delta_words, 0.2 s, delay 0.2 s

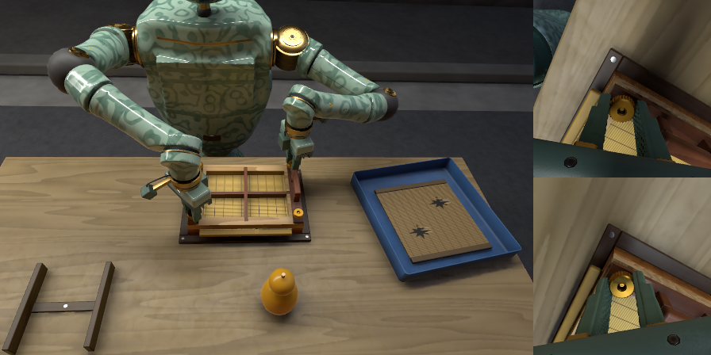R -144 717 494, 0 100 0, -70 0 72, 24. L 110 719 671, 0 100 0, 35 0 -94, 26. Base. Camera 800, 4 76 65, 100 -5 0

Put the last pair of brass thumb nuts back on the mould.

R left 1 down 3 near 1 cw 24 open 15 L down 1 cw 23 tipleft 1 open 11 B500500500
